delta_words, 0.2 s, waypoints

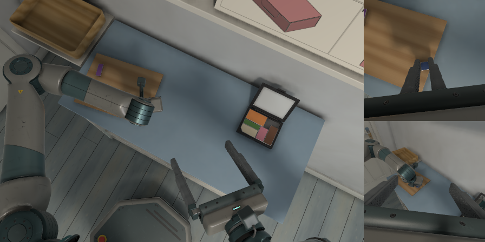R 49 634 87, -37 45 81, 93 17 33, 128. L -138 996 348, -6 90 43, 99 0 14, 20. Base. Camera 1045, 0 97 26, 100 0 0

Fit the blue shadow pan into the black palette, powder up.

R right 0 tipaway 0 L right 55 up 10 near 9 cw 5 close 10
